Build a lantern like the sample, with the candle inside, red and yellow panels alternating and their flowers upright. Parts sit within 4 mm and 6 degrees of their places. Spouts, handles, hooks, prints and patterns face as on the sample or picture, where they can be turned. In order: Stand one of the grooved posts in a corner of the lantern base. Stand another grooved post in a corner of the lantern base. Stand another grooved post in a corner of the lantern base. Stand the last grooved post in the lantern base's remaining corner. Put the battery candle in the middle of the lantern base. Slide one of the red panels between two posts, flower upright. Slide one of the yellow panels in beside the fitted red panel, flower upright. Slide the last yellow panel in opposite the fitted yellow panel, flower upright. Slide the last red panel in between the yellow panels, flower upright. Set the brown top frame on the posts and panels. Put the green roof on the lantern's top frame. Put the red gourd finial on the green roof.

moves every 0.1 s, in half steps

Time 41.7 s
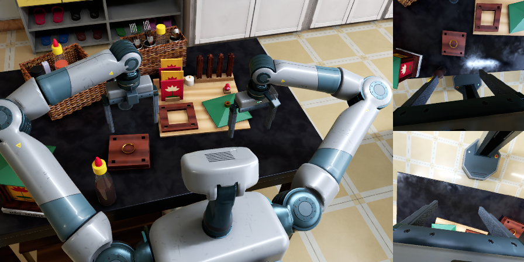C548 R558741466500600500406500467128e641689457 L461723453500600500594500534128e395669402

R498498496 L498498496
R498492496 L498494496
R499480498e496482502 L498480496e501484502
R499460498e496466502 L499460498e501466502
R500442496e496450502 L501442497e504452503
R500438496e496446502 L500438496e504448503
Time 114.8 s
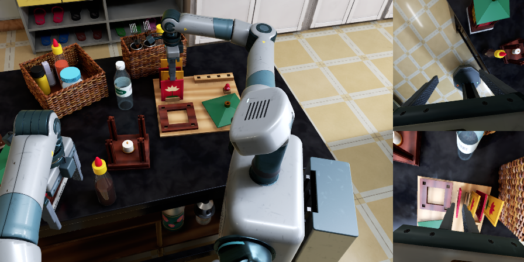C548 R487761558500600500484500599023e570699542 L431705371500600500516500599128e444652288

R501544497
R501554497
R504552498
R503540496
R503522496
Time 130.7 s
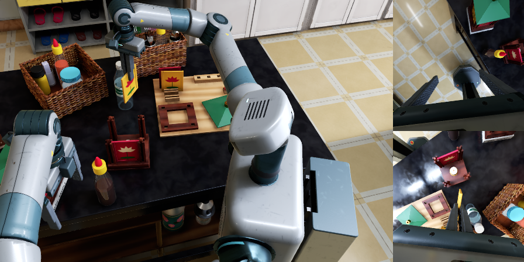C548 R448728514500600501406500535005e527689539 L431705371500600500516500599128e444651288

R447482372500454500500e408474466
R447482372498454501500e408472462
R448486374498456501500e413460458
R452492381500458500500e417464456
R459504396500460500500e427476460
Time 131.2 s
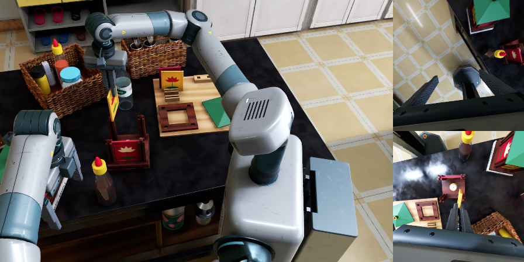C548 R437726489500600501400500504005e509682531 L431705371500600500516500599128e444651288

R465516415500464500500
R477526442498476501500
R488528466
R497520484
hold
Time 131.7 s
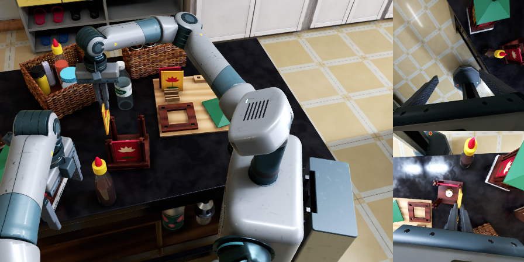C548 R433731479500600500400500491005e501682527 L431705371500600500516500599128e445651288

hold
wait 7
R504498498
hold
hold
R504512498500498500500
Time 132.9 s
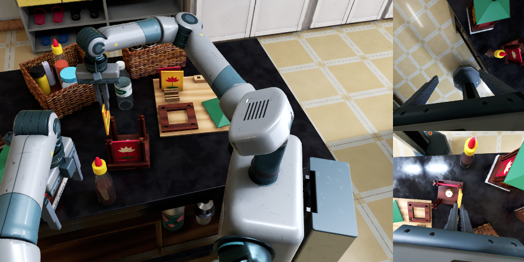C548 R433731479500600500400500491005e501683527 L431705371500600500516500599128e445651288

R504524498
R504530498
R501528497
R501524497
R503522496
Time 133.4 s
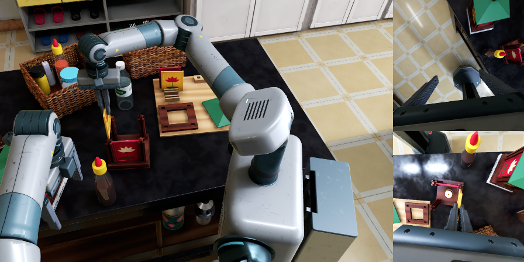C548 R433738479500600500401500490005e502685527 L431705371500600500516500599128e445651288

R503514496
hold
hold
hold
R502514499
R502534499
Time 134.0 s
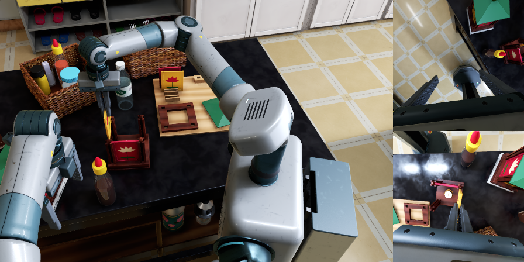C548 R433740479500600500401500490005e502686528 L431705371500600500516500599128e445651288

R504560498
R504578498
R504590498e499534503
R504594498
R502584499
